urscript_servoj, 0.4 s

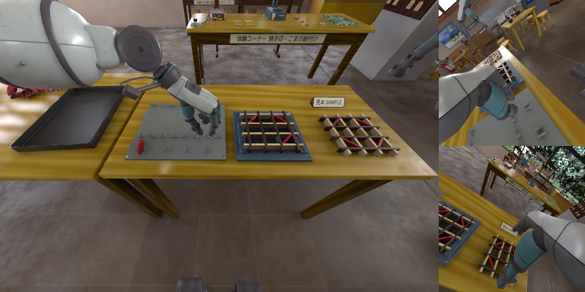R joints 125 90 -64 125 -97 80 -145, 593 -447 240, 0 0 -100, 100 0 0, 119, tips 21 -14 152, 30 130 154, 6 130 155. L joints 143 53 -109 122 119 -46 -37, 578 64 79, 1 -5 -100, 6 100 -5, 3, tips 21 -41 153, 24 -75 155, 9 -54 93. Torso joints 287. Base. Head 3 52. Camera 251 3 421, 61 3 -79, 4 -100 0
servoj([2.1770, 1.5753, -1.1187, 2.1788, -1.6903, 1.3914, -2.5255]) # right
rq_move(0) # right
set_thumb([0.021, -0.014, 0.152]) # right
set_index([0.030, 0.130, 0.154]) # right
set_middle([0.006, 0.130, 0.155]) # right
servoj([2.4925, 0.9334, -1.9017, 2.1369, 2.0701, -0.7990, -0.6540]) # left
rq_move(248) # left
set_thumb([0.021, -0.041, 0.153]) # left
set_index([0.024, -0.075, 0.155]) # left
set_middle([0.009, -0.054, 0.093]) # left
set_torso([0.287])
set_base([0.000, 0.000, 0.0000])
set_head([0.0448, 0.9095])

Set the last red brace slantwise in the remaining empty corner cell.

servoj([2.1785, 1.5734, -1.1170, 2.1783, -1.6905, 1.3958, -2.5255]) # right
servoj([2.5523, 1.1672, -1.9583, 2.2002, 2.0066, -0.8572, -0.6018]) # left
rq_move(247) # left
set_index([0.023, -0.075, 0.155]) # left
set_base([0.000, 0.000, -0.0001])
